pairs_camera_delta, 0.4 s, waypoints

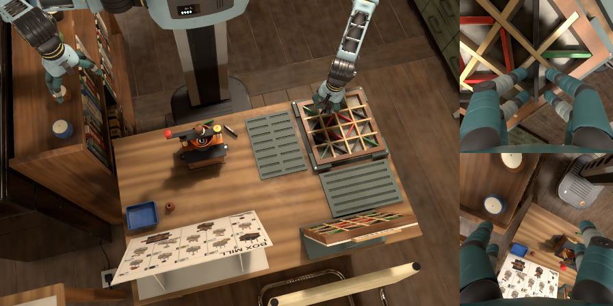R -429 -202 1029, 2 36 93, 73 -64 23, 112, tips 19 -66 131, 19 66 131, -19 66 131, -19 -66 131. L 349 -175 1341, 3 37 93, -84 -50 22, 23, tips 18 19 131, 19 -20 132, -19 -17 131, -19 19 131. Base. Camera 1232, -2 -36 -93

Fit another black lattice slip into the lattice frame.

R: position x=+0 y=+0 z=+0 ring ring_x=+0 ring_y=+0 ring_z=+0 | L: position x=+13 y=+5 z=-9 rotation rx=+0.5 ry=-0.2 rz=+0.1 grip=-5 thumb thumb_x=+0 thumb_y=-1 thumb_z=+0 index index_x=+0 index_y=+3 index_z=-1 middle middle_x=+0 middle_y=+0 middle_z=+0 ring ring_x=+0 ring_y=-2 ring_z=+0
